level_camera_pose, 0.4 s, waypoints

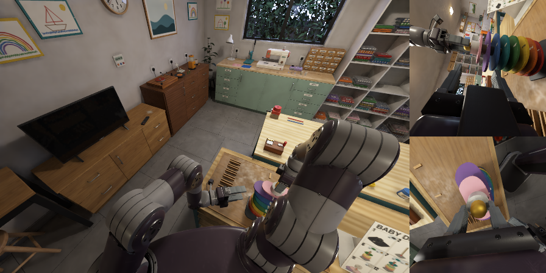R 347 596 299, -1 100 -1, -62 -1 -79, 47. L 174 646 284, 99 1 15, -1 100 -1, 70. Base. Camera 946, 0 69 72, 100 0 0
R587649325499600499438499421047 L543661321599501515499600499070 B500500500

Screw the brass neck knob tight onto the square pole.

R587649324499600499532500405047
